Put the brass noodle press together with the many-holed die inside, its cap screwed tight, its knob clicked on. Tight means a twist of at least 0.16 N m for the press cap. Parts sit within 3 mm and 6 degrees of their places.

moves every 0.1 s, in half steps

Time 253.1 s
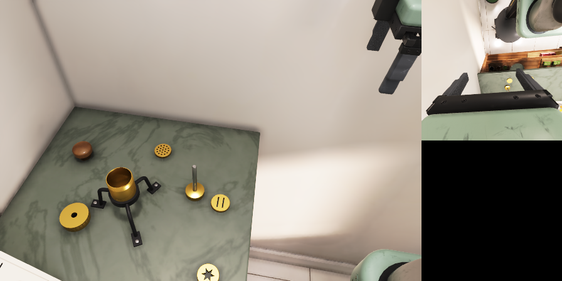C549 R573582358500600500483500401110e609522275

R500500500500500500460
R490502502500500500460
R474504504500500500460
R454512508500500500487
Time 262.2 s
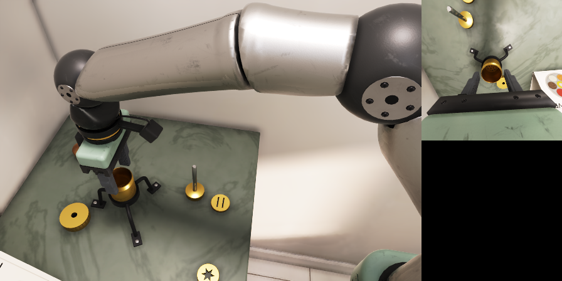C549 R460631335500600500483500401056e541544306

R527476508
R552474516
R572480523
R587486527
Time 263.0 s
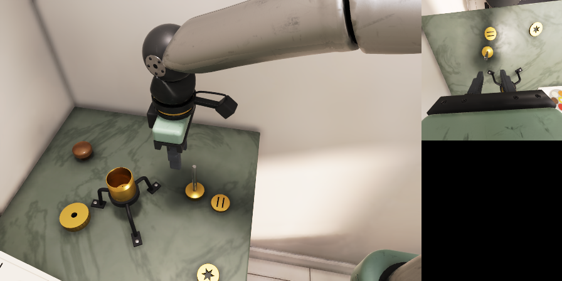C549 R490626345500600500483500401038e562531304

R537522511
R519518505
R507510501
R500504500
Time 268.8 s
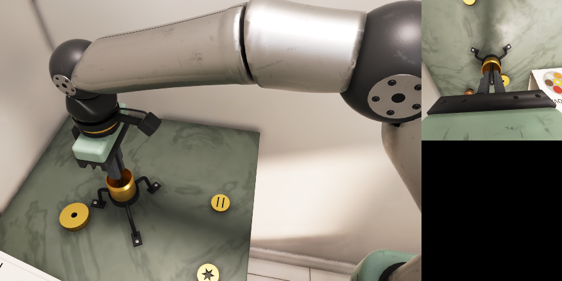C549 R460627335500600500483500401010e542543305

hold
hold
R500500500500500500531
hold
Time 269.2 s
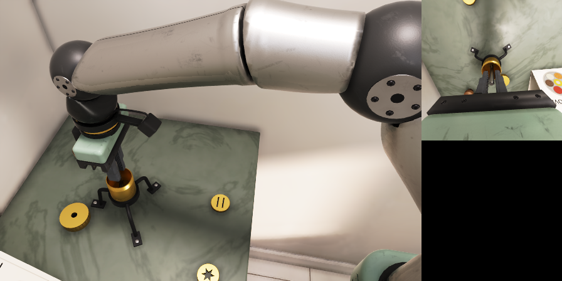C549 R460627335500600500483500401030e541544305

hold
hold
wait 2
R500484500500500500538
R498464501500498500500
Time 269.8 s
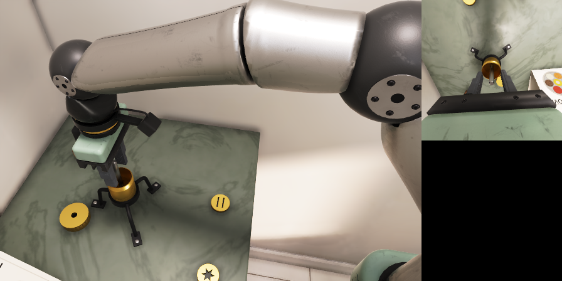C549 R460626335500600500483500401045e542543305

R496442500500486500500
R486432497500470500500
R464442491500452500500
R441470487500438500500
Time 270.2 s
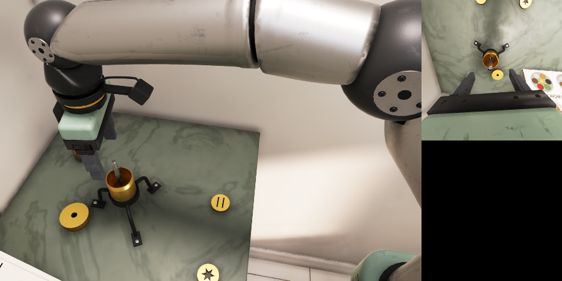C549 R456613334500600500505500400079e541544306

R432516487500432500500
R436556487500432500500
R443578488500432500500
R451586490500432500500
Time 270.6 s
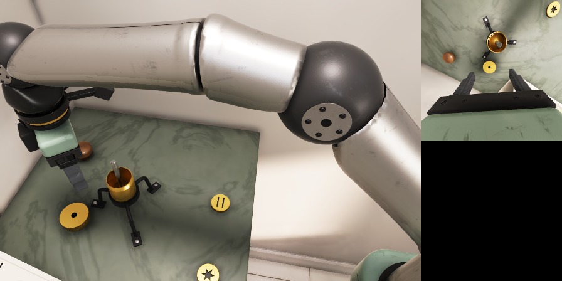C549 R442622331500600500554500416079e529557309

R459588489500432500500
R464588491500432500500
R472584494499438503500
R479576496499446503500
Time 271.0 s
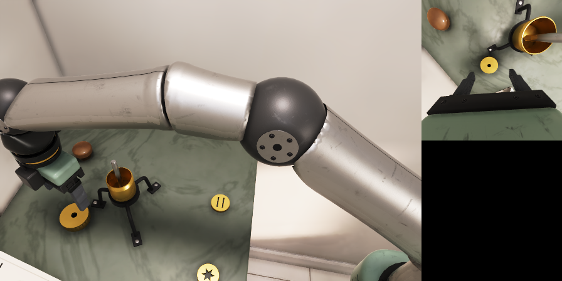C549 R435639330501600500586499449079e522569312

R488558496501458502500
R493542499500470500500
R497526499500484500500
R498514501
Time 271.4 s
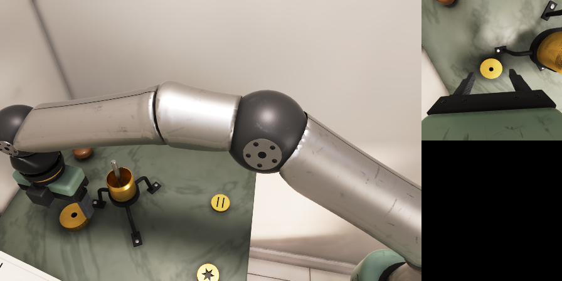C549 R432651329500600500597500476079e519574313

hold
R501502502500500500500
hold
hold
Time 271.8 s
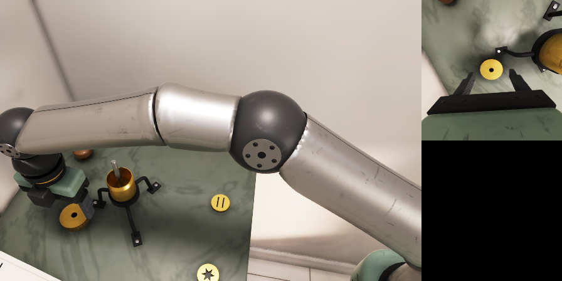C549 R432652329500600500597500476079e519574313

R500510500
R501520502
R501528502
R500532500
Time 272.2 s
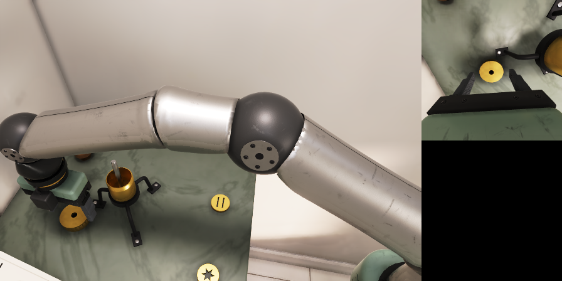C549 R432655329500600500597500476079e519575314

R500528500
R500520500
R500512500
R500510500
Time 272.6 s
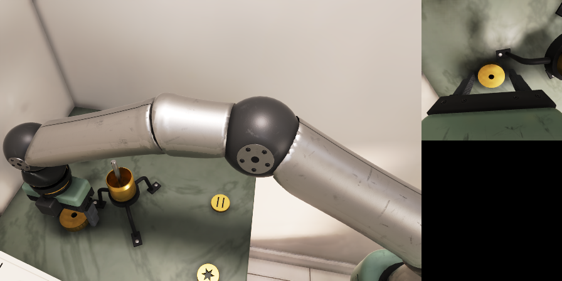C549 R432660329500600500597500476079e518577314

hold
hold
hold
R500500500500500500460
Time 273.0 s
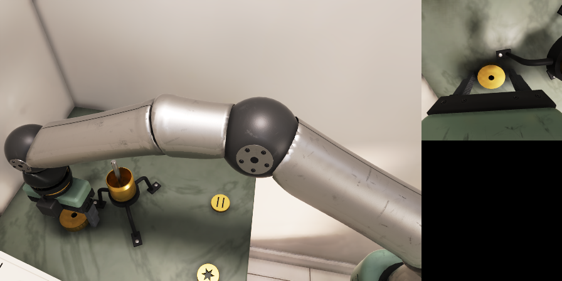C549 R432661329500600500597500476079e518577314

R500500500500500500460
R500500500500500500460
R500500500500500500490
R500494500500500500490
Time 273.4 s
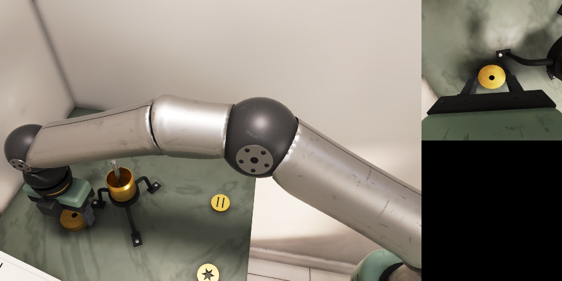C549 R432661329500600500597500476058e518577314

R500482500500500500490
R500464500500492500500
R503446501500478500500
R507428501500462500500
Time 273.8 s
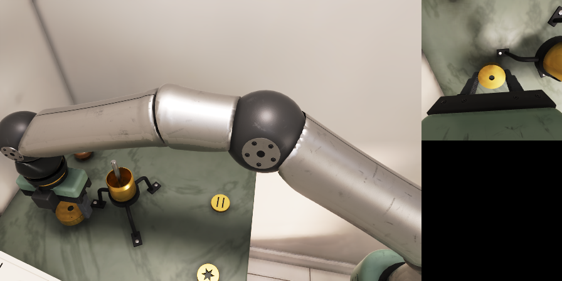C549 R433652330500600500599500488058e519575314

R512414504500444500500
R519408503500434500500
R524408505500432500500
R533410506500432500500
